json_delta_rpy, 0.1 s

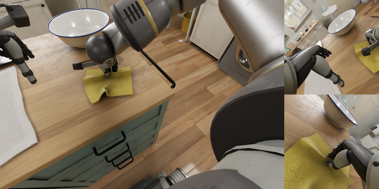R 646 -112 875, 0 0 -100, 95 -30 0, 1, tips 12 27 105, 19 40 105, 4 41 104, -11 39 102, -23 40 92. L 593 72 1042, 0 0 -100, -100 0 0, 81, tips 13 10 103, 18 -89 104, 3 -90 105, -11 -90 102, -24 -88 86. Camera 253 -38 1251, 49 -30 -81, -52 -85 0

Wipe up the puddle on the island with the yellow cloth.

{"right": {"position": {"x": 14.3, "y": -6.4, "z": 0.1}, "rotation": {"roll": 0.0, "pitch": 0.1, "yaw": -1.5}, "grip": 0.00}}
